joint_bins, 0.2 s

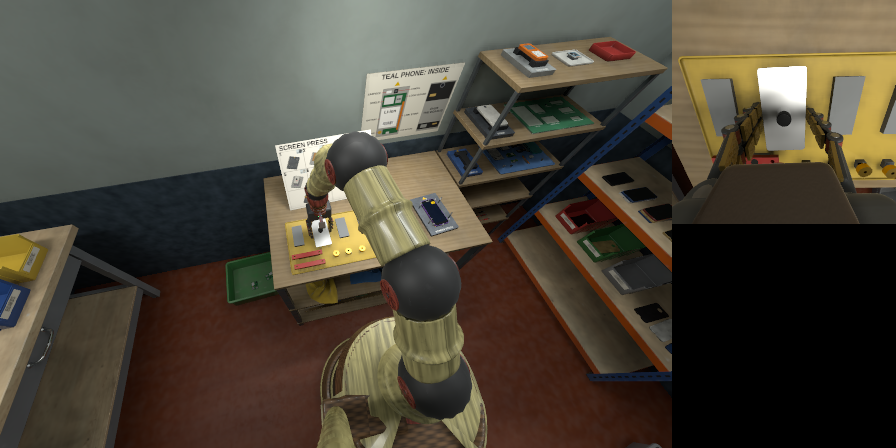R joints -18 37 31 81 0 31 10, 611 189 32, 0 0 -100, 13 -99 0, 69. Torso joints 288. Base. Camera 49 187 966, 53 -6 -84, -11 -99 0

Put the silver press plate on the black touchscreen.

128 122 127 131 128 132 128 124 128 128 128 128
